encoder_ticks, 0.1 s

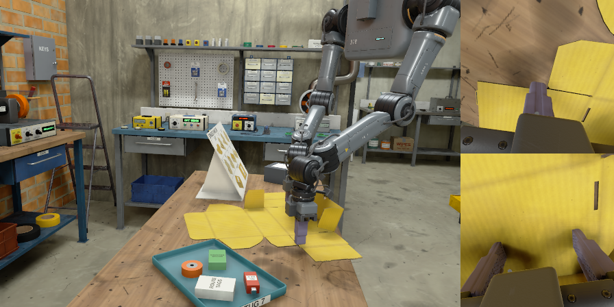R joints 10 -4 -42 58 -9 -68 60, 359 16 15, 1 0 -100, -17 -99 0, 94. L joints 17 -2 3 52 8 -68 -19, 489 255 28, 0 0 -100, -16 -99 0, 0. Torso joints 713. Base. Camera 1067 1103 482, -37 -91 -20, -93 38 3
2157,2003,1569,2710,1948,1280,2729,94,2236,2025,2087,2635,2144,1275,1827,0,713,0,0,2048

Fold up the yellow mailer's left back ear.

2155,2006,1567,2689,1950,1301,2728,94,2316,2027,2091,2508,2134,1320,1838,0,712,0,0,2048
